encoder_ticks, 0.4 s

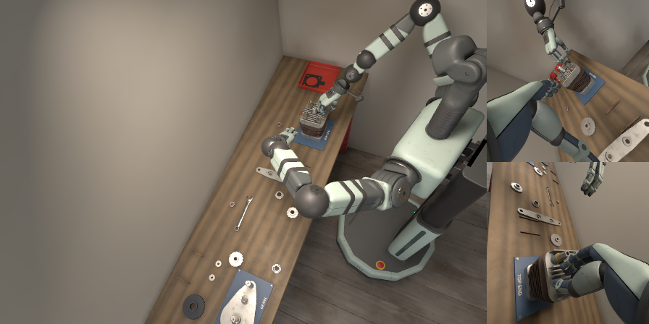R joints 132 26 41 119 18 0 -55, 457 -43 193, -1 0 -100, 58 82 -1, 18, tips 12 24 105, 18 55 105, 3 54 105, -10 54 102. L joints 147 50 26 108 23 -39 -97, 461 221 249, 1 -1 -100, -25 97 -1, 81, tips 12 29 92, 18 -108 92, 3 -108 93, -11 -109 90. Torso joints 776. Base. Camera 32 679 1393, 41 -24 -88, -75 -64 -18
3548,2339,2517,3397,2249,2043,1426,18,12,24,105,18,55,105,3,54,105,-10,54,102,3721,2615,2345,3280,2313,1602,944,81,12,29,92,18,-108,92,3,-108,93,-11,-109,90,776,0,0,2048

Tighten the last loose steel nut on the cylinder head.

3533,2369,2479,3312,2227,1964,1354,18,12,24,105,18,54,105,3,55,105,-10,55,102,3717,2611,2348,3277,2312,1602,946,81,13,28,92,18,-107,92,3,-108,93,-11,-109,90,776,0,0,2049
